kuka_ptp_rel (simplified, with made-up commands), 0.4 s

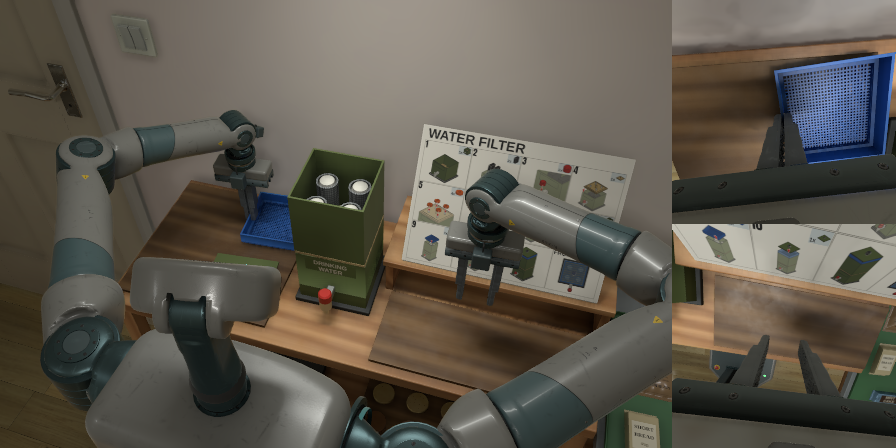R joints 106 48 -103 117 -81 85 -116, 535 -237 176, 0 0 -100, 6 -100 0, 46. L joints 93 40 -109 75 -83 74 -140, 710 342 42, 0 0 -100, 11 -99 0, 3. Torso joints 743. Base. Camera -257 -295 1175, 64 27 -72, 35 -94 -4

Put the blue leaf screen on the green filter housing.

R: PTP_REL {A1 0.02, A2 0.05, A3 0.01, A4 0.09, A5 -0.01, A6 0.00, A7 0.04}
L: PTP_REL {A1 3.58, A2 0.73, A3 1.08, A4 1.32, A5 1.34, A6 3.87, A7 0.28}
L: GRIP(0.0)
